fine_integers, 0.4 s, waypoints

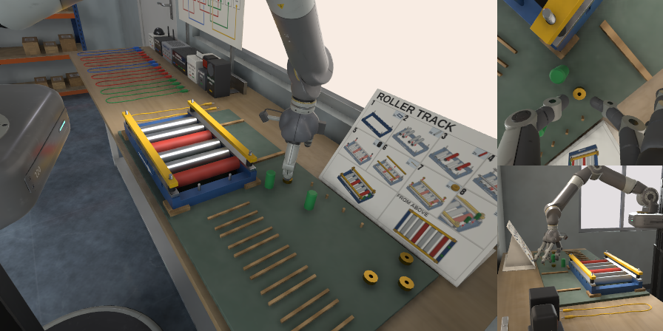R 649 225 888, 0 0 -100, 51 86 0, 37, tips 0 -32 176, 30 124 157, 0 28 178, -30 125 157. Base. Camera 341 -391 1363, 24 78 -58, 97 -24 8
64936,22488,88796,-8232,-30313,-55,3656,0,-3190,17579,3034,12416,15738,0,2796,17802,-3035,12478,15695,0,0,0

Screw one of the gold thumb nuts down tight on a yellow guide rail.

64874,22467,85916,-8254,-30366,49,3754,0,-3141,17555,3034,12460,15742,0,2904,17823,-3034,12513,15728,22,-1,5
